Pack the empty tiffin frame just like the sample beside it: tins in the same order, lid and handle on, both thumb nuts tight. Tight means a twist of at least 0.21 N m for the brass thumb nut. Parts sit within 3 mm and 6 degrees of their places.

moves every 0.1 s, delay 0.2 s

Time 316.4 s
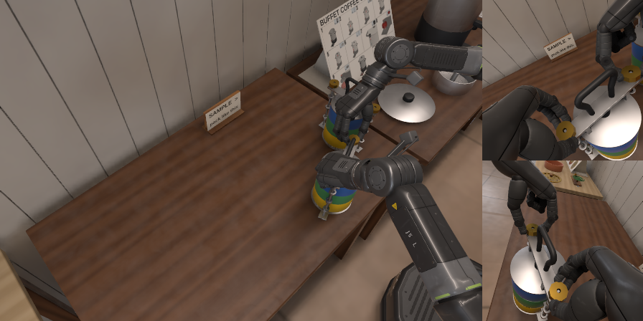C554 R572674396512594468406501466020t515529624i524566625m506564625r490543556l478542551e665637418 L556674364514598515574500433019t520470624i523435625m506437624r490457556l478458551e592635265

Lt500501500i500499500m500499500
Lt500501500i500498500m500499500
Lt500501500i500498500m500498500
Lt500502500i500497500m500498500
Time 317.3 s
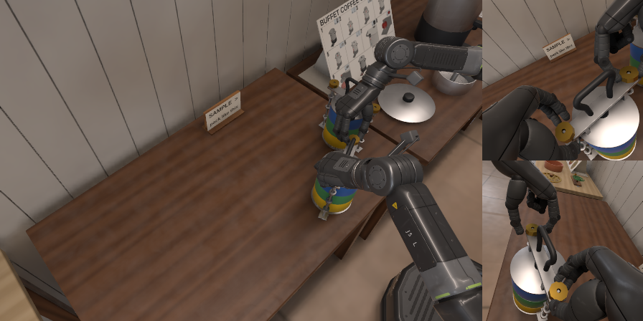C554 R572674396512594468406501466020t515529624i524566625m506564625r490543556l478542551e665637417 L556674364514598515574500432037t518479625i524427625m506426625r490459559l478460554e591635265

Ll501501504
L502498500500497500500m500501501l500500503
L501498500500489500500r500500502
L501499500500478500500
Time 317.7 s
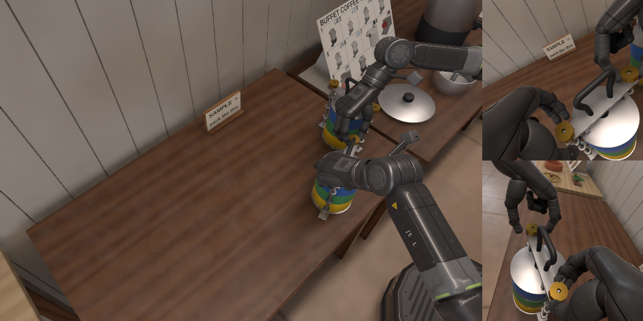C554 R572674396512594468406501466020t515530624i524566625m506564625r490543556l478542551e665637417 L556674364514598515574500433038t516480624i524427625m507426625r490461564l479461558e592635265

L502499500500467500500r500499501
L502499500500464500500r500499501e497493516
L501498500500469501500
L501499500500479501500
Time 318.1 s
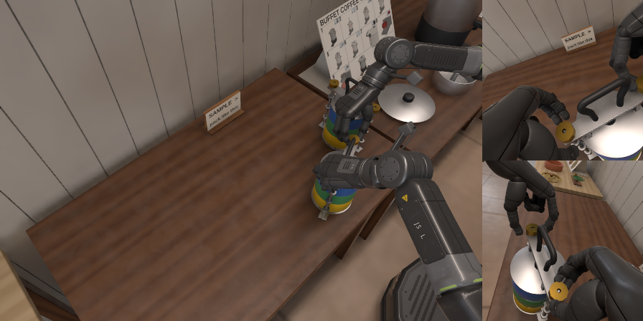C554 R572674396512594468406501466020t515530624i524566625m506564625r490543556l478542551e665637417 L556674364509598519593499462037t516480624i524427625m506427626r490460565l478461559e591633268

L502499500500490500500
hold
hold
hold
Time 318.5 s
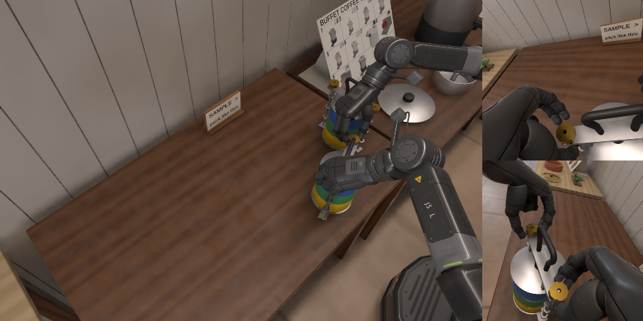C554 R572674396512594468406501466020t515530624i524566625m506564625r490543556l478542551e665637417 L556674364503598521599500487037t516480624i524427625m506427626r490460566l478461559e590632272

Lt499495500i500504501m500506500
hold
Lt500495500i500505500m500506500
Lt500495500i500507500m500506500
Lt500495500i500507500m500506500
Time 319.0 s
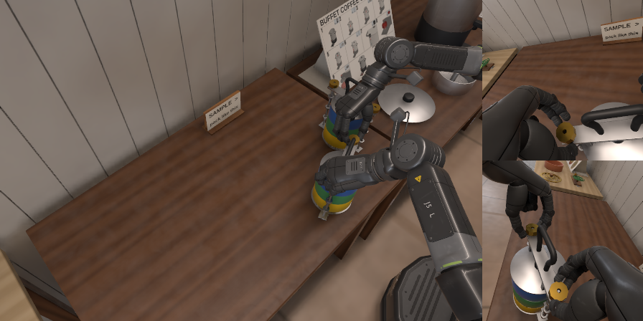C554 R572674396512594468406501466020t515530624i524566625m506564625r490543556l478542551e665637417 L556674364503598521599500487029t515476624i524431626m506432626r490460566l478461559e590632272

Lt500501500i500506500m500501500
Lt501494499i500503499m500504498
Lt501490498i499504499m500505498r500500499l501500499
Lt501488497i499505498m500506498r500500498l501500498
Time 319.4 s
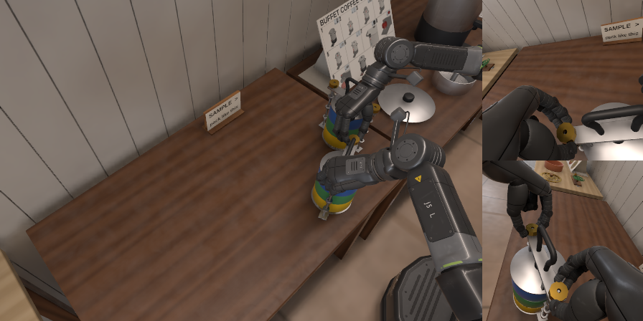C554 R572674396512594468406501466020t515530624i524566625m506564625r490543556l478542551e665637417 L556674364503598521599500487023t515474625i524436626m507436625r490460566l479461559e590632272

Lt501488497i499506498r500500497
Lt501487497i499507498m499506498l500499498
Lt501486497m499507498r500499498
Lt502485496i499507498r500499498l500499498
hold
L501499500500501500500t502483495i499509497m500508497r500500498
L501499500500503500500t502482495m500509497
L501499500500505500500t503481495i499510497l500500499
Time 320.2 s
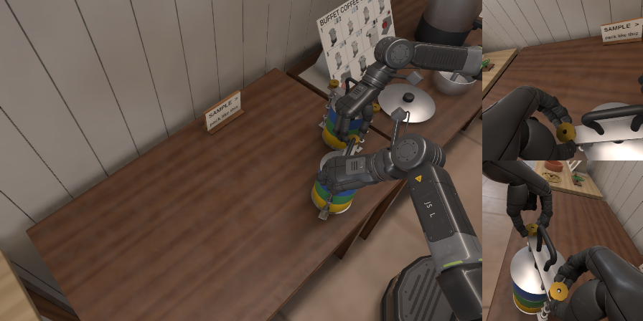C554 R572674396512594468406501466020t515530624i524566625m506564625r490543556l478542551e665637417 L556674364503598521599500486022t514473624i524437626m506436625r490459561l479460555e590632272

L501499501500508500500t502480494i498510497m499510497r500499499
L502499501500510500500t502478493
L502499501500511500500t501477492i498511496m500510496
L502499501500511500500
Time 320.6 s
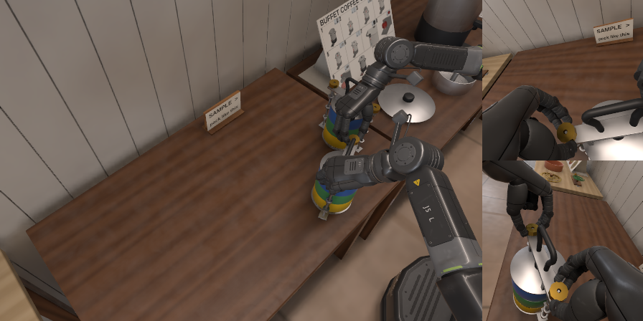C554 R572674396512594468406501466020t515529624i524566625m506564625r490543556l478542551e665637417 L556674364505598520597500476021t516473625i524437626m506437625r490459560l478460554e591633270

L502499501500511500500t500475492i498513496m500510496r499500499l500500499
L502499500500511499500t500475491e501499496
L502499500500511499500t499474491i498513496m500511496r500499498
L501499500501511500500t499473490i498514495m500511496l500499499
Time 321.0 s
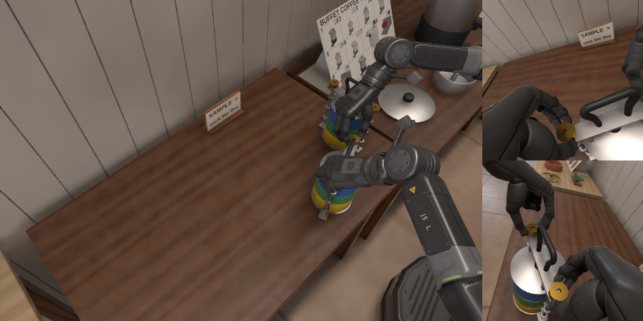C554 R572674396512594468406501466020t515529624i524566625m506564625r490543556l478542551e665637417 L556674364508598519592500461020t518472624i524437626m506438625r490458559l478460554e591633267

L502499501501511500500t498472490i498515495
L502499501500510500500t497471489m500511496
L502499501500508500500t497470488i497516494l501500499
L502499501500505500500t496469488m500512496r500500499
